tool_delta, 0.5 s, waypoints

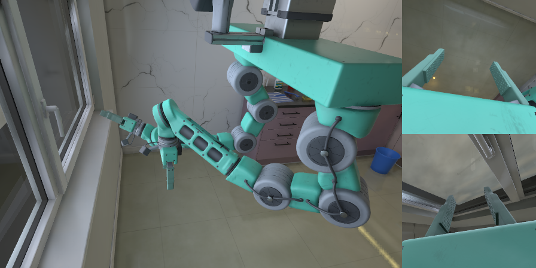R -371 450 911, -93 -35 11, 7 -46 -88, 62. L -82 568 678, 0 100 0, -25 0 97, 104. Base. Camera 1791, 3 50 87, 100 -6 0

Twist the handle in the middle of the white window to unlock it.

R580525529472548450500 L500500500
